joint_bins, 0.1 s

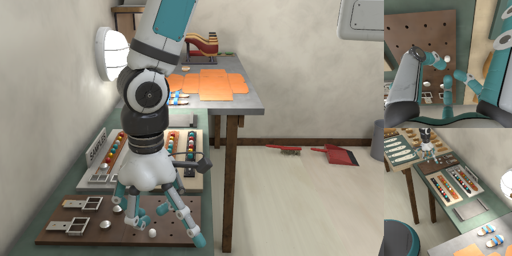R joints -48 66 91 -1 23 -9, 422 397 44, 1 0 -100, 54 84 0, 22, tips 0 -19 133, 113 -37 129, 11 15 132, -11 15 132, -111 -36 131. Torso joints 867. Base. Camera 134 798 437, 41 -82 -40, -90 -44 -1

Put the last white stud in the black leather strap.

128 128 128 129 128 127 35 128 128 128 128 128 128 128 128 128 128 128 128 128 128 128 128 128 128 128
